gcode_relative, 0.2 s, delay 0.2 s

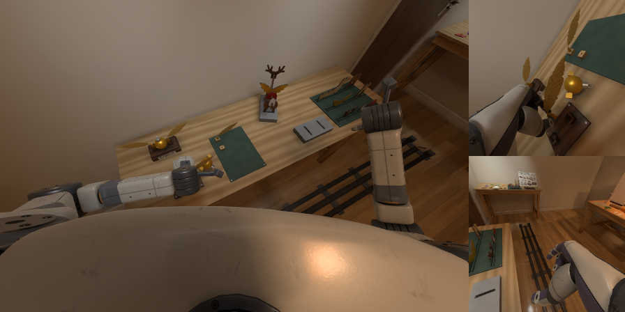R 494 -473 249, 48 -9 -87, -18 -98 0, 52, tips 15 -1 124, 15 89 125, 6 44 74, -10 40 66, -21 39 60. L 351 205 101, -5 22 -97, -96 -28 -1, 0, tips 15 -36 124, 16 -58 125, 7 -45 63, -10 -43 56, -22 -41 51. Base. Head 3 62. Camera 115 3 718, 47 3 -88, 5 -100 0

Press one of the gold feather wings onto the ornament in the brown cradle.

T1 G91 G1 X-6.9 Y44.2 Z-14.4 A-0.1 B-0.7 C4.7 S27.1
T1 M100 (thumb) 0.0 6.6 0.1
T1 M100 (index) -0.1 -1.6 0.4
T2 G91 G1 X25.0 Y34.0 Z20.5
